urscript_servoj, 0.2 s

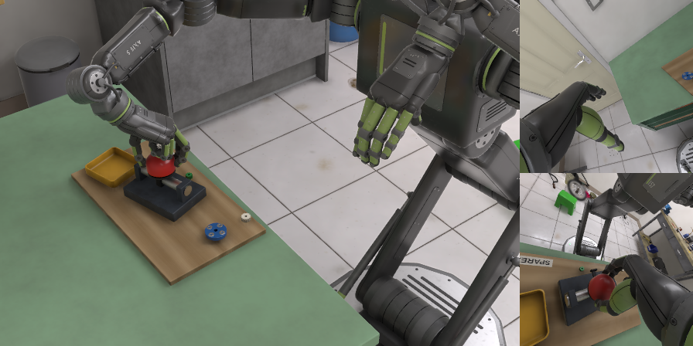R joints 99 35 -114 55 -46 103 49, 499 -280 927, 1 0 -100, -84 54 -1, 51, tips 15 15 124, 24 80 126, 6 80 125, -10 40 61, -21 40 55. L joints 125 54 -77 122 95 -100 68, 379 189 1184, 0 0 -100, -100 0 0, 96, tips 15 12 123, 21 -106 124, 4 -106 125, -13 -107 122, -28 -104 102. Torso joints 383. Base. Camera 1082 762 1847, -48 -60 -63, -76 65 -3
servoj([1.7220, 0.6167, -1.9811, 0.9553, -0.7956, 1.8022, 0.8620]) # right
rq_move(120) # right
set_thumb([0.015, 0.015, 0.124]) # right
set_index([0.024, 0.080, 0.126]) # right
set_middle([0.006, 0.080, 0.125]) # right
set_ring([-0.010, 0.040, 0.061]) # right
set_little([-0.021, 0.040, 0.055]) # right
servoj([2.1761, 0.9403, -1.3354, 2.1260, 1.6547, -1.7535, 1.1909]) # left
rq_move(0) # left
set_thumb([0.015, 0.012, 0.123]) # left
set_index([0.021, -0.106, 0.124]) # left
set_middle([0.004, -0.106, 0.125]) # left
set_ring([-0.013, -0.107, 0.122]) # left
set_little([-0.028, -0.104, 0.102]) # left
set_torso([0.383])
set_base([0.000, 0.000, 0.0000])

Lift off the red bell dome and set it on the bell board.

servoj([1.7231, 0.5112, -1.9959, 0.9335, -0.9725, 1.9544, 0.4683]) # right
rq_move(159) # right
set_thumb([0.016, 0.035, 0.121]) # right
set_index([0.023, 0.069, 0.125]) # right
set_middle([0.006, 0.069, 0.123]) # right
set_ring([-0.010, 0.040, 0.059]) # right
set_little([-0.021, 0.040, 0.054]) # right
servoj([2.1769, 0.9400, -1.3347, 2.1261, 1.6559, -1.7540, 1.1916]) # left
